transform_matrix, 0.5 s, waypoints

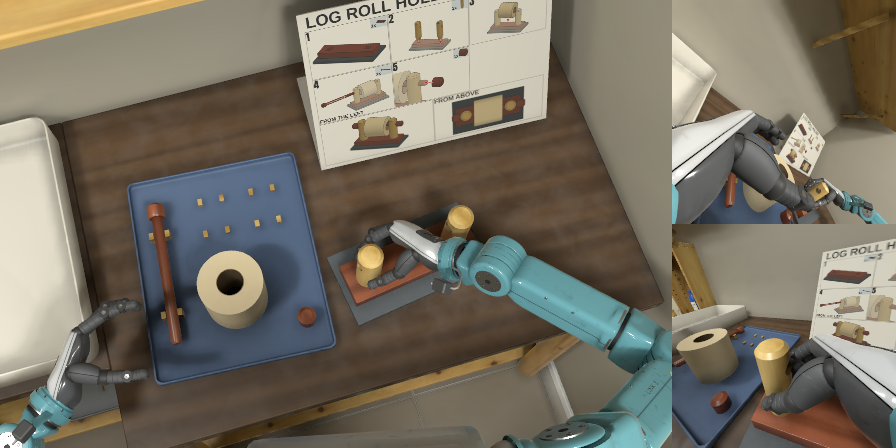R 439 -141 79, -9 72 -68, 99 12 1, 35, tips 18 20 127, 22 69 127, 4 70 128. L 400 228 182, -5 -99 9, -100 6 3, 87, tips 15 5 124, 21 -97 126, 4 -99 125. Base. Camera 78 26 1370, 33 -10 -94, -28 -96 0
right matrix: -0.091 0.992 -0.086 0.439 0.678 0.125 0.725 -0.141 0.730 0.008 -0.684 0.079; gripper: 0.035; thumb: 0.018 0.020 0.127; index: 0.022 0.069 0.127; middle: 0.004 0.070 0.128
left matrix: 0.034 -0.998 -0.054 0.400 0.092 0.056 -0.994 0.228 0.995 0.029 0.093 0.182; gripper: 0.087; thumb: 0.015 0.005 0.124; index: 0.021 -0.097 0.126; middle: 0.004 -0.099 0.125
base: 0.000 0.000 0.000

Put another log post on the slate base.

right matrix: -0.088 0.992 -0.089 0.441 0.680 0.125 0.722 -0.166 0.728 0.004 -0.686 0.100; gripper: 0.048; thumb: 0.017 0.013 0.124; index: 0.022 0.079 0.125; middle: 0.004 0.080 0.126
left matrix: -0.250 -0.909 -0.335 0.438 -0.207 0.388 -0.898 0.213 0.946 -0.155 -0.285 0.160; gripper: 0.045; thumb: 0.015 -0.019 0.124; index: 0.021 -0.076 0.126; middle: 0.004 -0.076 0.125
